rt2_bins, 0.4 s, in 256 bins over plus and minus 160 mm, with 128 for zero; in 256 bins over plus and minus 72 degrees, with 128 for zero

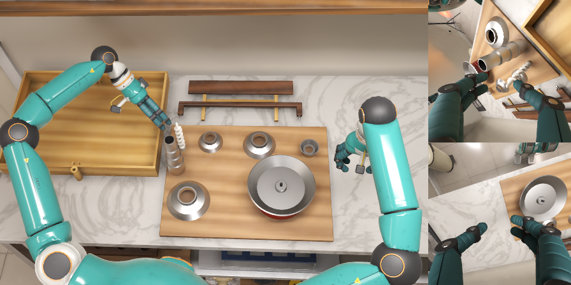R 487 -383 1154, 0 0 -100, 0 100 0, 39, tips 0 -30 145, 12 26 146, -12 26 146. L 545 162 1063, -20 -64 -75, 56 55 -62, 43, tips 0 32 146, 12 -28 147, -12 -28 147. Base. Camera -143 -283 2282, 46 20 -86, 28 -96 -7

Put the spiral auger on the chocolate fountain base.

0 127 112 128 128 128 128 160 128 120 130 128 135 129 128 135 129 134 133 116 135 177 173 170 128 126 128 128 127 128 128 127 128 128 128 128
